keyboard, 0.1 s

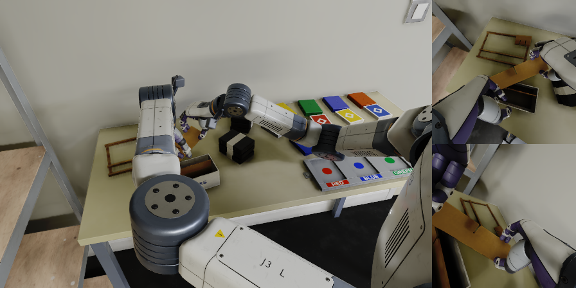R -94 561 759, -23 95 19, -83 -29 47, 40, tips 15 17 124, 23 71 125, 6 73 125, -10 42 56, -22 42 51. L -108 524 603, 53 84 5, 78 -47 -42, 7, tips 15 -31 124, 16 -62 125, 6 -44 75, -10 -41 66, -21 -39 59. Base. Camera 671, -2 63 78, 100 3 0

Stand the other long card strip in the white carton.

R> d7 r5 s5 i2 q3 j1 x15 L> d3 r2 w1 k1 q2 l3 x1
